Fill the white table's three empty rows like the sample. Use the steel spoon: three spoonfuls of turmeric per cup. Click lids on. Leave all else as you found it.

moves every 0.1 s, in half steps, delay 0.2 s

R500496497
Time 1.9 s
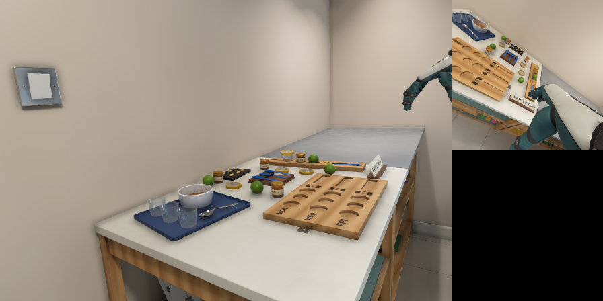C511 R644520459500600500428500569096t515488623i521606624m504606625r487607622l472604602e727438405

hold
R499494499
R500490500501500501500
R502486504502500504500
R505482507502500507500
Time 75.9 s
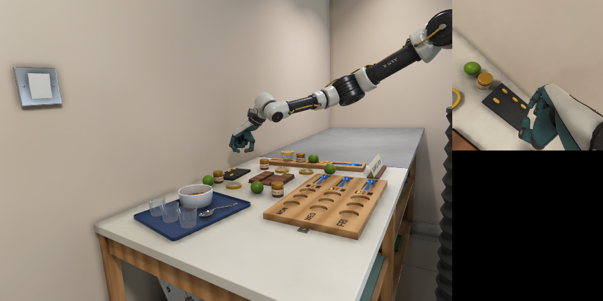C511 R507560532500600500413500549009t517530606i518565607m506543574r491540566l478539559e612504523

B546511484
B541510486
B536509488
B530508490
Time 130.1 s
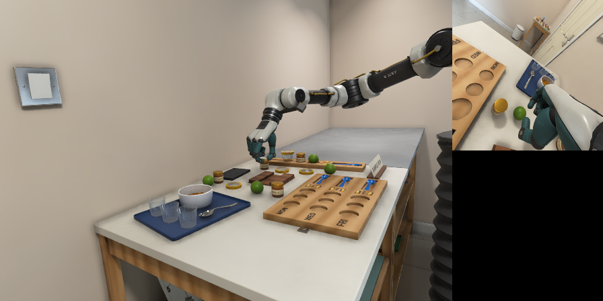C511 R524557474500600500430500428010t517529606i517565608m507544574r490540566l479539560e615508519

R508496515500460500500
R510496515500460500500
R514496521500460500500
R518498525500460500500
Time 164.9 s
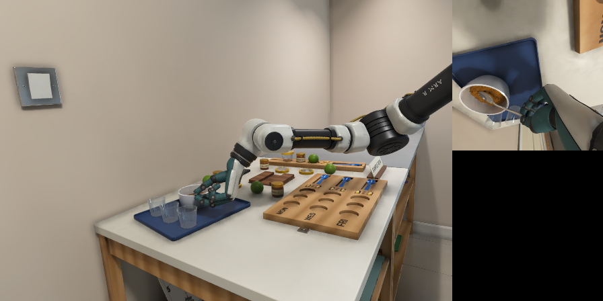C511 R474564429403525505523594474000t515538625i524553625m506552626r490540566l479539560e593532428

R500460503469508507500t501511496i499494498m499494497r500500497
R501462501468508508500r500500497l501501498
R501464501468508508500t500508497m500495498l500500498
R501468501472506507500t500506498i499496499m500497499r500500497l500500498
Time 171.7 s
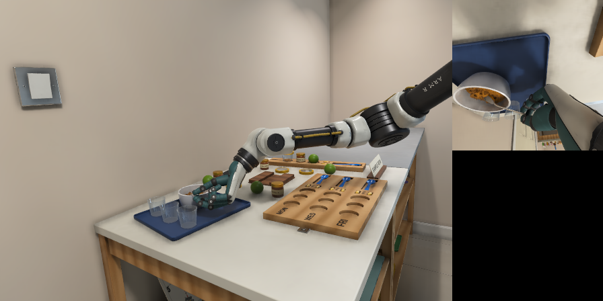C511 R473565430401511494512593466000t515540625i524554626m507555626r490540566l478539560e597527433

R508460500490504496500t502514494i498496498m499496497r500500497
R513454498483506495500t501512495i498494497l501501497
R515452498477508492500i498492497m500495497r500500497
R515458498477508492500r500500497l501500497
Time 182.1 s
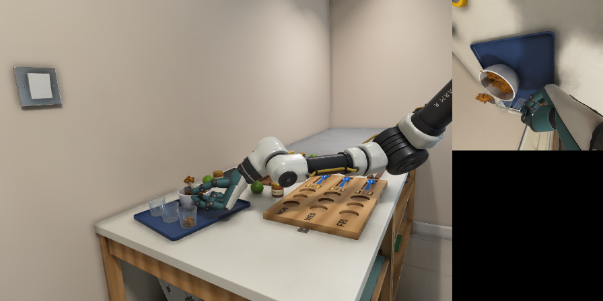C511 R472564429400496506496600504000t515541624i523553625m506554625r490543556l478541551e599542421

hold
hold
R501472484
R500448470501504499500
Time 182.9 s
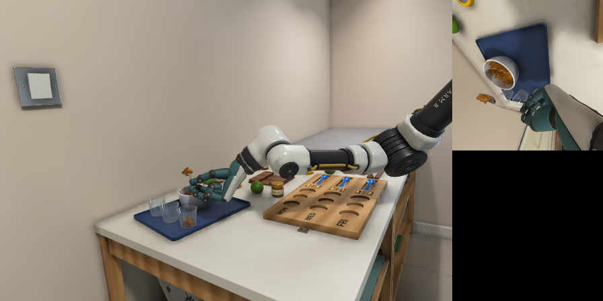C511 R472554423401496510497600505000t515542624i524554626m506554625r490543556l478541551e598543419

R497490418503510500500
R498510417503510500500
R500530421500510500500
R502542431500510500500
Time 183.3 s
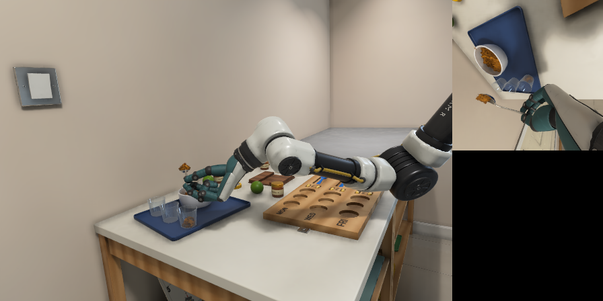C511 R471550408401497517498600506000t515542624i524554626m506554625r490543556l478541551e592551403

R502552442500508500500
R501554452496506499500
R502530472483504498500t500511496i498493497
R502500489469502496500
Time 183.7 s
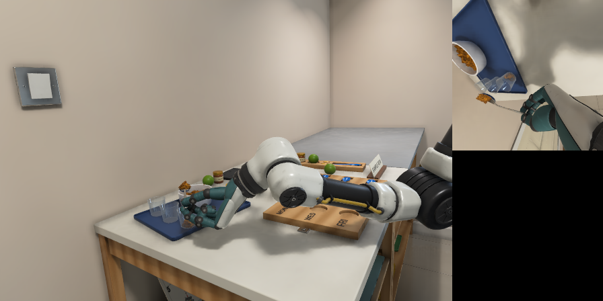C511 R470560394403497523499600506000t515542624i524554626m506554625r490543556l478541551e591558382

R501476499460500496500
R501470501459498494500
R502466504459498494500
R500464508459500494500
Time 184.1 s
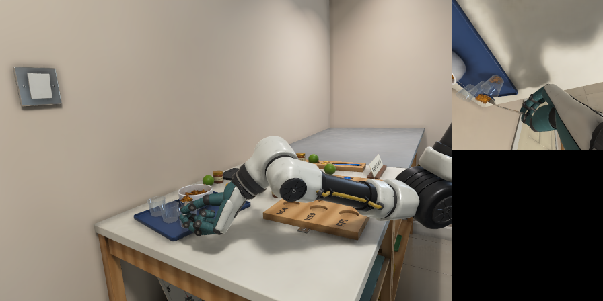C511 R470561392403505524501599484000t514542624i523553625m506554625r490543556l478541551e590557382

R500464511459500494500
R500464511459500494500
R501464514459498494500
R499464516459498494500
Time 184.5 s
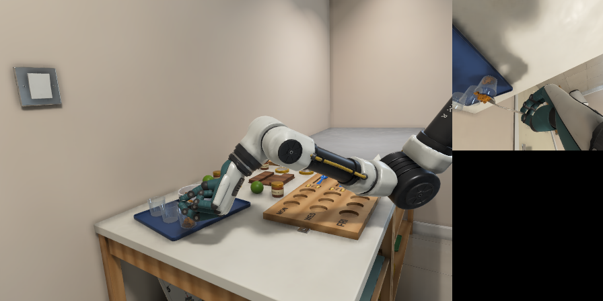C511 R470555394403516521505590456000t514542624i523553625m506554625r490543556l478541551e587553395

R499468521459498494500
R499470524459500494500
R500472527459500494500
R498474526459498494500
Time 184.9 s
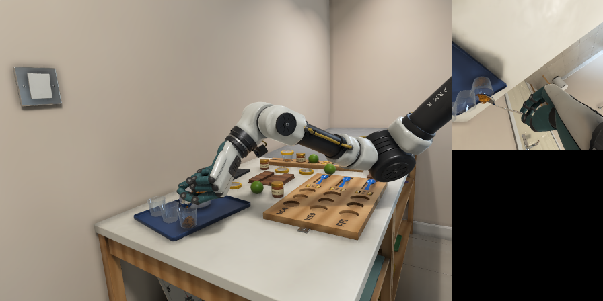C511 R470549398404525515508573432000t514542624i523553625m506554625r490543556l478541551e587543412

R497476530459498494500
R497474530462500494500
R499466518476500497500
R502458510490500499500
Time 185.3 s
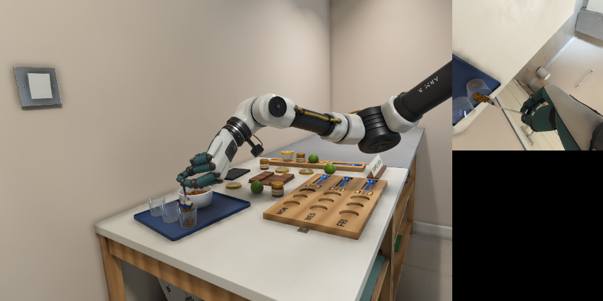C511 R469545404405531506511550414000t514542624i523553625m506554625r490543556l478541551e588530428

R501456523503506500500
R499462551510516501500
R497478582514526499500
R497498598516530501500
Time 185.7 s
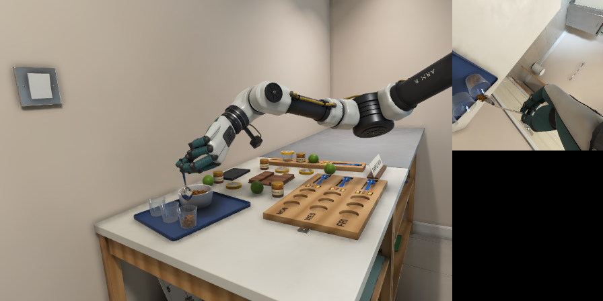C511 R469537409406533508508545411000t514542624i523553625m506554625r490543556l478541551e589521434

R498518588514528502500
R501534564513522501500
R501542531511512500500
R500544506511504500500
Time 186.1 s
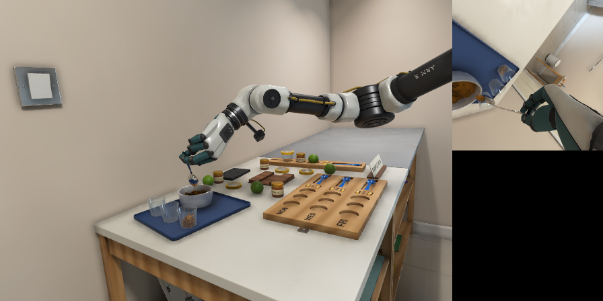C511 R468538428409531528491553416000t514542624i523553625m506554625r490543556l478541551e591515438

R500546492513502498500
R501546487513500498500
R501544487518500498500
R501544490521500498500
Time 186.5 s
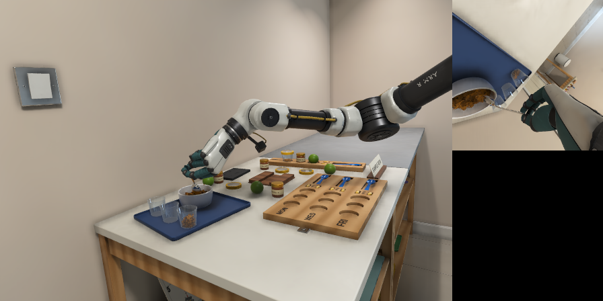C511 R468548430411529534489560421000t514542624i523553625m506554625r490543556l478541551e591523434

R501542499528500496500
R505540510534500496500
R505536521537502496500
R505530527538502497500
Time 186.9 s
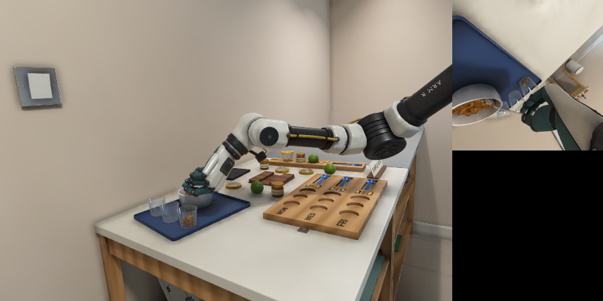C511 R468558429411525538491572432000t514542624i523553625m506555625r490543556l478541551e590533425

R505516518539500496500
R504504504539500496500
R500480492532500497500
R501466484527502498500
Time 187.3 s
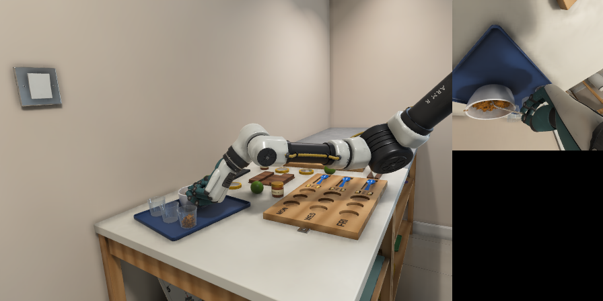C511 R468563434412517544494588453000t514542624i523553625m506555625r490543556l478541551e589540418

R499464483530502497500
R501480484535500494500
R501492487539500496500
R501496490542500496500
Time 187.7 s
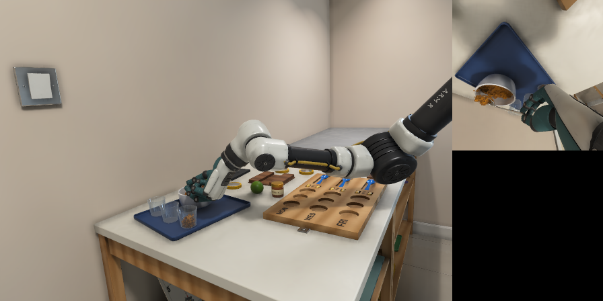C511 R468558432412509547496596473000t514542624i523553625m506555625r490543556l478541551e587544411

R501498490539502496500
R500496492537502496500
R501496493524500498500
hold
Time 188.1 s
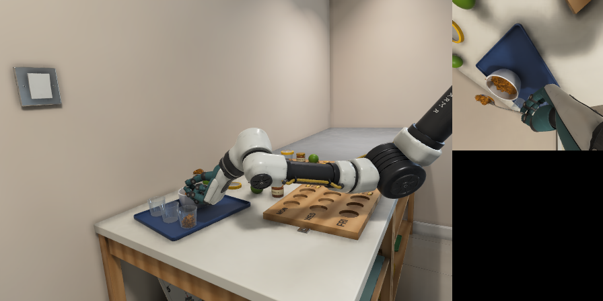C511 R468558430413499549500600501000t514542624i523553625m506555625r490543556l478541551e585549401

hold
hold
hold
hold
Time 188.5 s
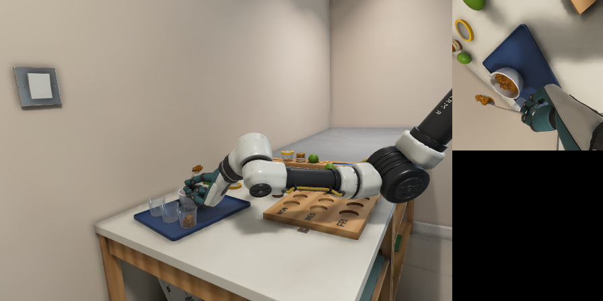C511 R468558429412496548501600509000t514542624i523553625m506555625r490543556l478541551e584550398

hold
R528498496
R555500491
R574502482497500500500
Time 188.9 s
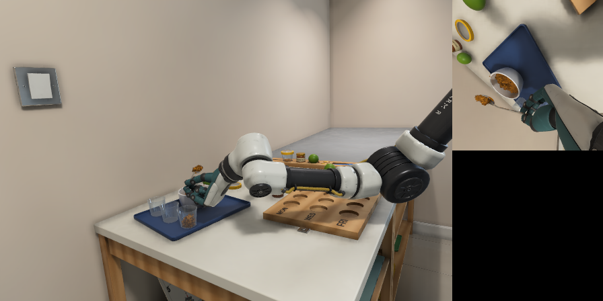C511 R469558429412496548500600508000t514542624i523553625m506555625r490543556l478541551e586550399

R573502472
R561506455497500500500
R544510437494500500500
R517510426
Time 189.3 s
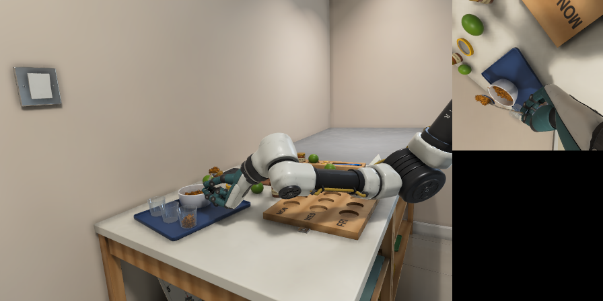C511 R483559424412497548501600507000t514542624i523553625m506555625r490543556l478541551e598554402

R491510424497500500500t500511496i498492497m501496499
R470508426497502500500
R456506429497500500500
R448504435497500500500
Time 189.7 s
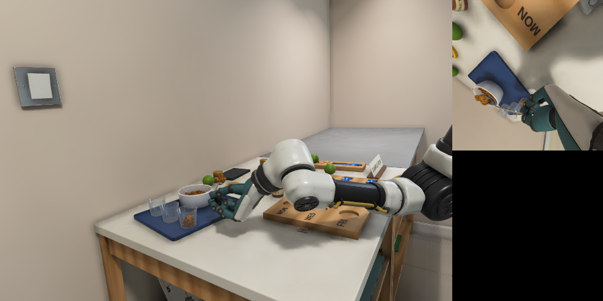C511 R484562411412499548501600504000t514542624i523553625m506555626r490543556l478541551e599558391

R445504441
R441502446497500500500
R440500450496498502500
R453492462487498502500
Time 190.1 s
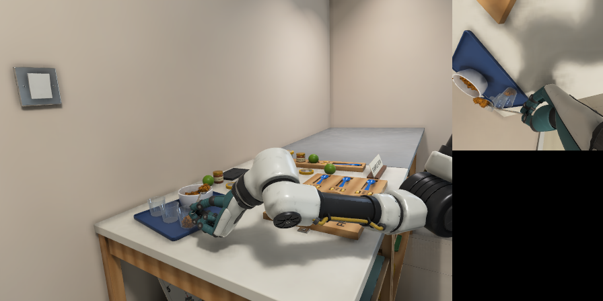C511 R473563398413500549501600502000t514542624i523553625m507555626r490543556l478541551e589558375

R471484476476500502500
R487476491466500504500
R496472499462500506500
R502470504461498504500
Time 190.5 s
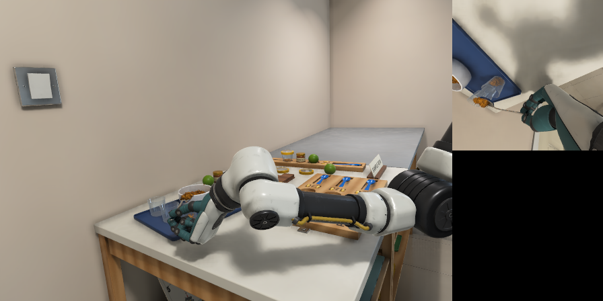C511 R464562391413504548499599490000t513542624i523553625m507555626r490543556l478541551e580554368

R505468507461500504500t502511496i499494497m499495497
R505466510461500504500
R505466510459500506500
R503464511459498506500
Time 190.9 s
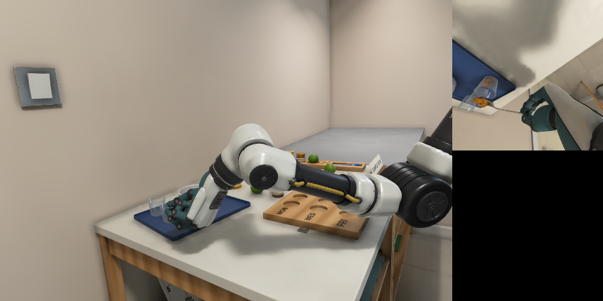C511 R464557393412514546496593463000t514542624i523553625m507555626r490543556l478541551e578553375

R505464513459498506500
R505464518459500506500
R505470521461500504500
R504472525461500504500
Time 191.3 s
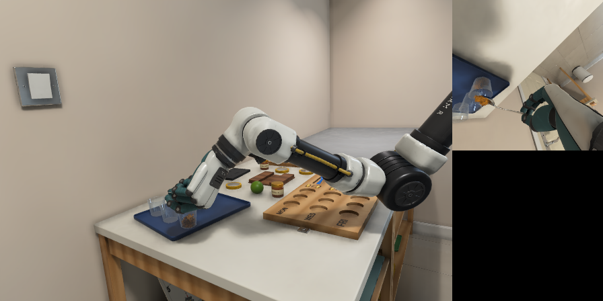C511 R464551395411523540492578438000t514542624i523553625m507555625r490543556l478541551e578550389

R505472527458498504500
R507474528459498506500
R507474531459500506500
R507472528463500504500
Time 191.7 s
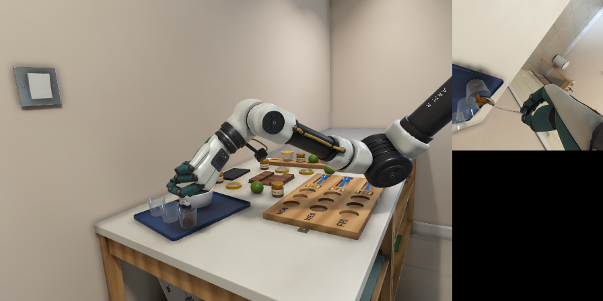C511 R465546400410531532490557418000t514542624i523553625m507555625r490543556l478541551e581544407

R505468524472500504500
R505460515487498502500
R505456515503498500500
R510462545513500498500
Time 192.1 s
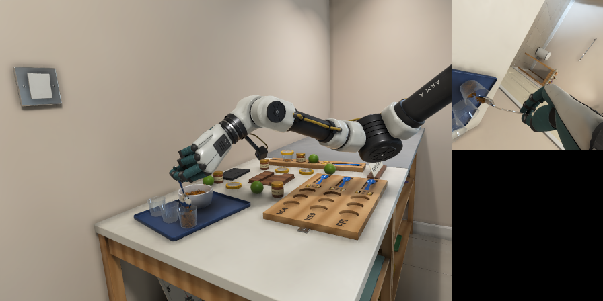C511 R466540406409535525488536407000t514542624i523553625m507555625r490543556l478541551e587532425

R514476582514500499500
R518496604515500498500
R518514601514500499500
R514532570511500500500
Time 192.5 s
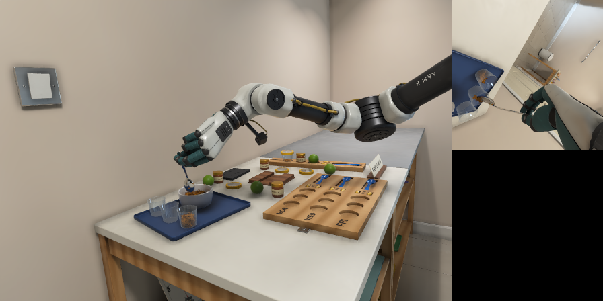C511 R467536417410533527489543410000t514542624i523553625m507555625r490543556l478541551e589523433

R507542534508500500500
R503544506508500500500
R501544496507500498500
R501544496507500498500
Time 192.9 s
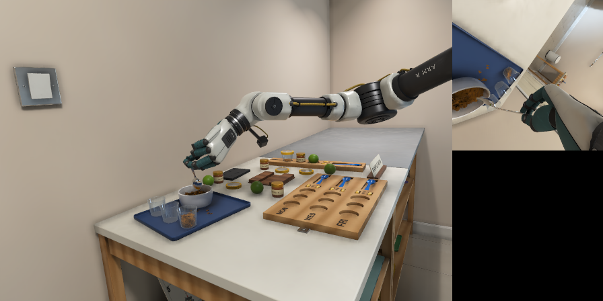C511 R469543430410532529490550414000t514542624i523553625m507555625r490543556l478541551e594513440

R503546497510500498500t503511496i499494498m499494497
R503542497520500499500
R501540496530502497500
R501536496537502496500
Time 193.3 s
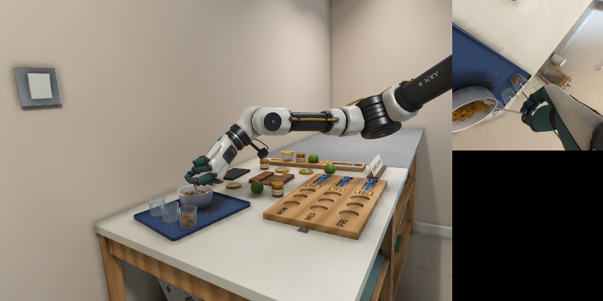C511 R470554430410530532490557419000t514542624i524553625m506555625r490543556l478541551e593525434

R503534500539500496500
R503530508539500496500
R503530517538502494500
R505524518541502494500
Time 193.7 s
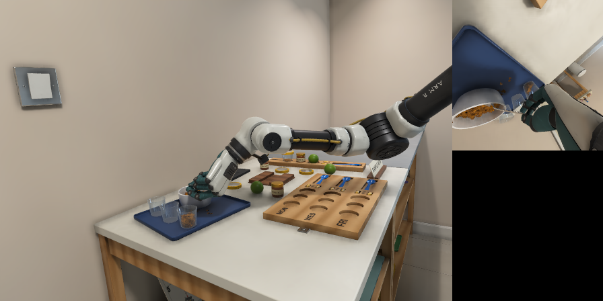C511 R470560430411524538492575434000t514542624i524553625m506555625r490543556l478541551e592534426

R505514513541500494500
R503504500539500496500
R500494489538500497500
R501478484530500497500
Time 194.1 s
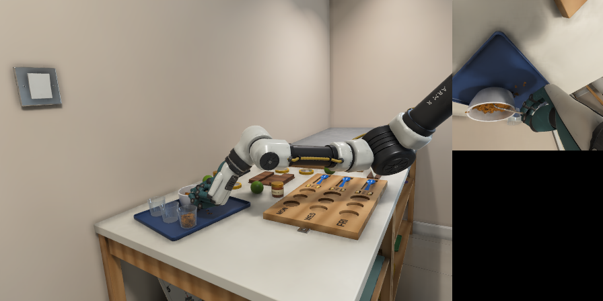C511 R470565434412517544496590457000t515542624i524553625m506554625r490543556l478541551e590541418

R499466486523502496500
R500470489525502496500
R500484489534500496500
R501494490538500497500
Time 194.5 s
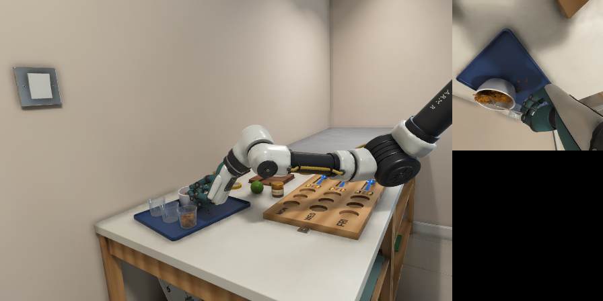C511 R470561432412510547498597476000t515542624i524554625m506554625r490543556l478541551e588545410

R501492490535500497500
R503494494524500498500
R503494497
hold
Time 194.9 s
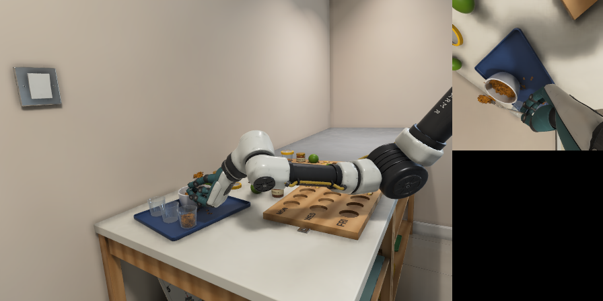C511 R469560430412501548501600501000t515542624i524554625m506554625r490543556l478541551e586549402

hold
hold
R513486477
R525476452500496500500
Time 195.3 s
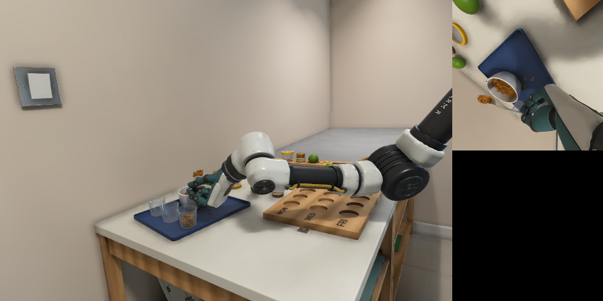C511 R469559430412500548501600503000t515542624i524554625m506554625r490543556l478541551e586550400

R529472434500492500500
R523474426501490501500
R510482422501488501500
R496492422501486499500t501511496i498492497m500495498
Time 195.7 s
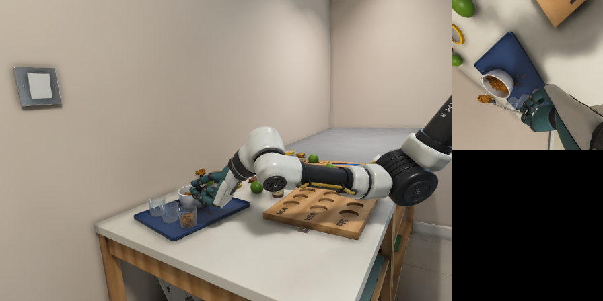C511 R474555418410500544501600503000t515542624i524554625m506554625r490543556l478541551e589553396

R475506430501484499500
R457518444500486500500
R443530464500486500500
R440534480500488500500
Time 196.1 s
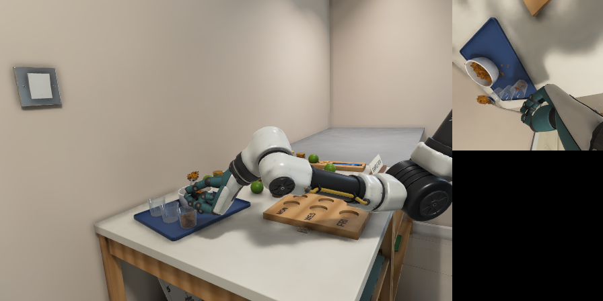C511 R469557404406500535501600503000t515542624i524553625m506554625r490543556l478541551e586555384

R449524493490490499500
R463510501479494497500
R482488505469498496500
R496478502463500496500
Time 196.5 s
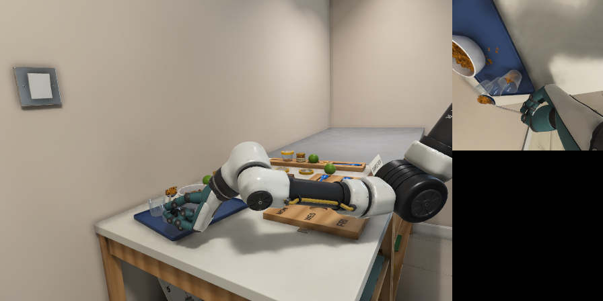C511 R459562401404502529502600499000t515542624i524553625m506554625r490543556l478541551e580553381

R500468503459500494500
R502466507459498494500
R502462510459498494500
R500464511459500494500
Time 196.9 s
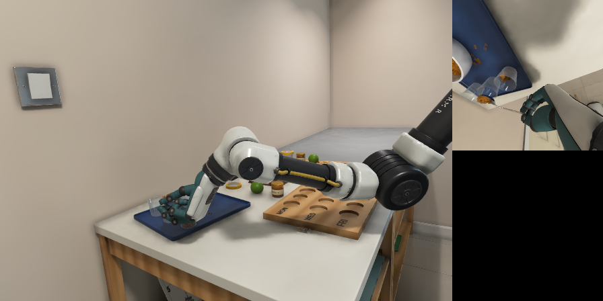C511 R457558402404514526505595469000t515542624i524553625m506554625r490543556l478541551e576548391

R499462513459500494500
R501462514459498494500
R501466517459498494500
R501470523457500493500
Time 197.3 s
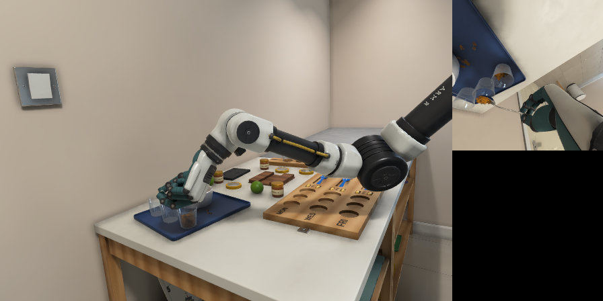C511 R457552405405523521508584446000t515542624i524553625m506554625r490543556l478541551e574543400

R498472526459500494500
R497470527459498494500
R498474528459498494500
R500474530462498494500
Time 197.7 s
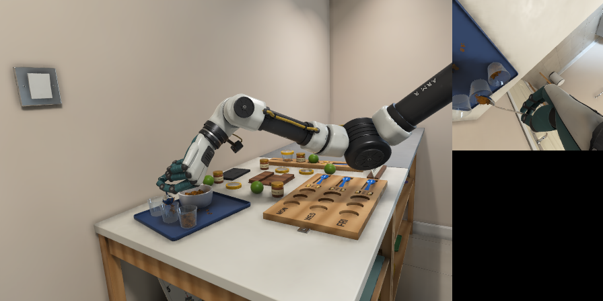C511 R456547409406532513511564424000t515542624i524553625m506554625r490543556l478541551e574535412

R500470527466500496500
R499464521473500497500
R508458515490500499500
R520454516506502500500
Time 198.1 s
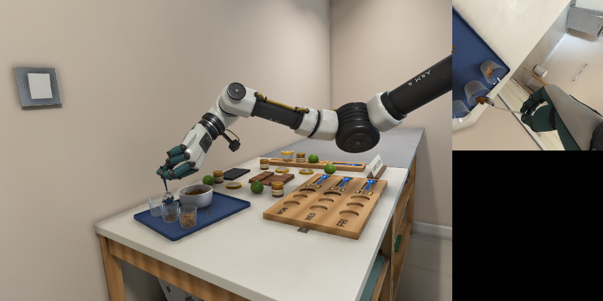C511 R455543415407537504513542410000t515542624i524553625m506554625r490543556l478541551e573526420

R543466542514504502500
R559486569517506502500
R561514570517506502500
R547534549514504502500
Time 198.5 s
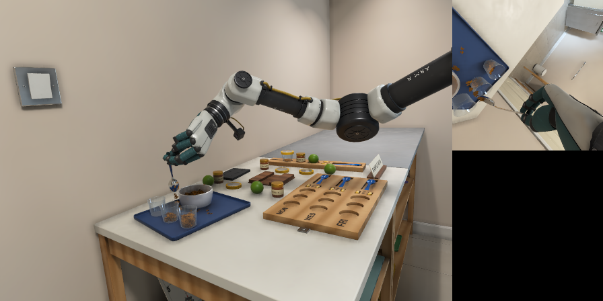C511 R461536422407537507511545411000t515542624i524553625m506554625r490543556l478541551e577521427

R525544520513502501500
R508544500513500501500
R501546490513500501500
R502548489513500501500
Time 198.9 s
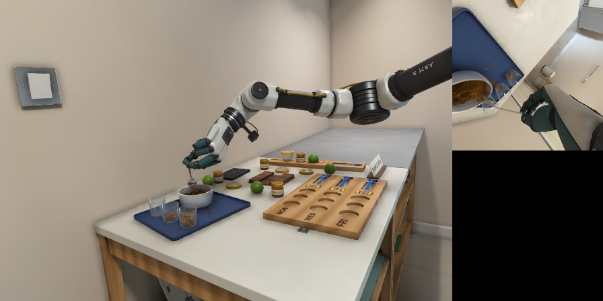C511 R469543431407535513509554416000t515542624i524553625m506554625r490543556l478541551e589513439

R504546490517502502500
R504544490523502502500
R503542497528500502500
R502538504533500503500
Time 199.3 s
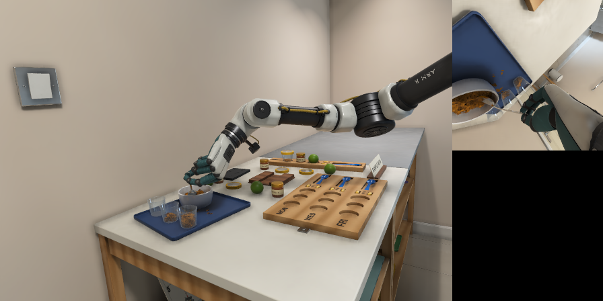C511 R469554429407532518508564424000t515542624i524553625m506554625r490543556l478541551e590523433

R499536513537500504500
R499534516541500503500
R501526514543500504500
R502518510543502504500
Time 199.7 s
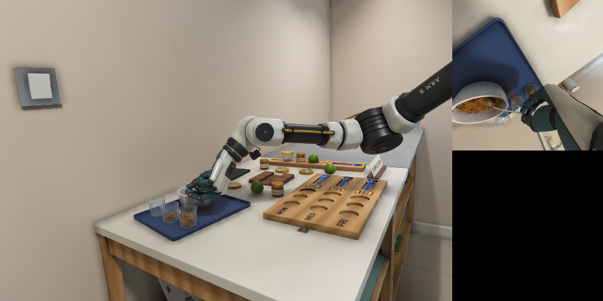C511 R468562431406526523507579439000t514542624i524553625m506554625r490543556l478541551e590530428

R503508500543502504500
R503496491540500504500
R502478486531500504500
R502466486524500503500
